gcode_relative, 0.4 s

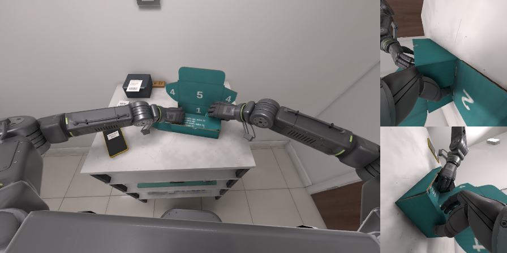R 507 -88 907, 51 13 -85, 15 96 23, 37, tips 12 14 104, 17 63 106, 4 63 105, -11 64 102, -24 66 91. L 534 81 870, 76 -8 -64, 18 98 9, 0, tips 14 -36 104, 17 -46 105, 1 -43 105, -9 -41 102, -23 -41 91. Base. Camera 125 3 1356, 59 3 -81, 6 -100 0

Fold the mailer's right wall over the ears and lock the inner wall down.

T1 G91 G1 X1.3 Y0.9 Z-10.6 A-6.7 B-4.8 C-0.3 S34.4
T1 M100 (thumb) -0.7 0.6 1.1
T2 G91 G1 X-0.1 Y0.3 Z0.0
